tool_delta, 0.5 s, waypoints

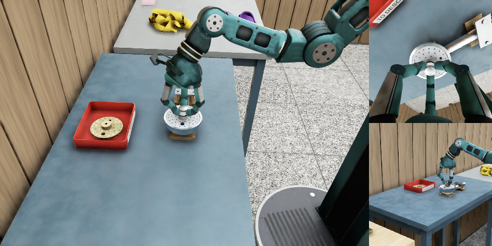R 7 521 668, 0 100 0, 90 0 44, 21, tips 0 -18 152, 16 9 151, -17 10 151. Base. Camera 606, 1 65 76, 100 -2 0

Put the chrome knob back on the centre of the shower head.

R500499503501501513505t500496500i503502501m497502500 B500500500
